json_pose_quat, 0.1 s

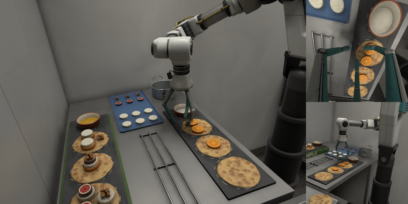R 420 -172 53, 0 0 -100, -92 38 0, 54, tips 0 -33 199, 29 17 200, -29 17 199. Base. Camera 757 447 499, -30 -84 -45, -93 37 -7
{"arm": {"position": [0.420, -0.172, 0.053], "rotation": [0.002, 0.555, -0.832, -0.001], "gripper": 0.054, "thumb": [0.000, -0.033, 0.199], "index": [0.029, 0.017, 0.200], "middle": [-0.029, 0.017, 0.199]}, "base": [0.000, 0.000, 0.000]}

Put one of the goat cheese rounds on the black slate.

{"arm": {"position": [0.453, -0.204, 0.053], "rotation": [-0.001, 0.642, -0.766, 0.003], "thumb": [0.000, -0.034, 0.199]}}
